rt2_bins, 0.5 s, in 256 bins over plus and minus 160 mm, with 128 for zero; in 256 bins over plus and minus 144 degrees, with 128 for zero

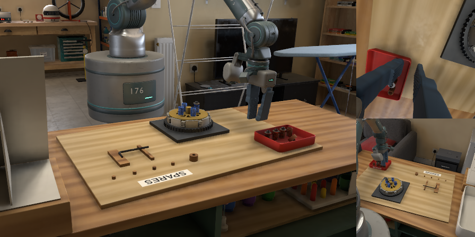R 659 167 91, 0 -1 -100, -100 -1 0, 27. Base. Camera 1462 -563 431, -82 47 -32, 49 87 1

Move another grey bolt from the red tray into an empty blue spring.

0 149 140 118 128 128 128 178 128 128 128
